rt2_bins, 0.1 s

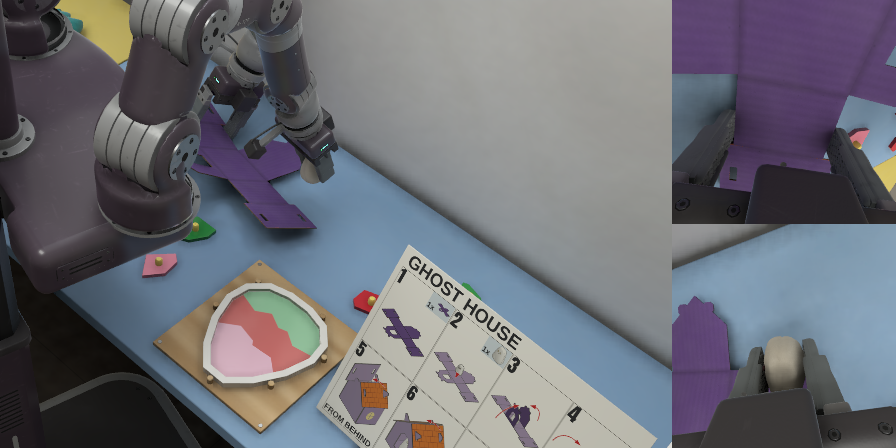R 448 -35 116, 34 4 -94, 12 -99 0, 35. L 378 198 40, -45 10 -89, -89 2 45, 89. Base. Camera -377 -1076 1419, 44 52 -74, 82 -56 10

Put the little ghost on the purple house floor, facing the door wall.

0 125 132 128 128 128 142 186 127 128 128 128 126 128 36 128 128 128
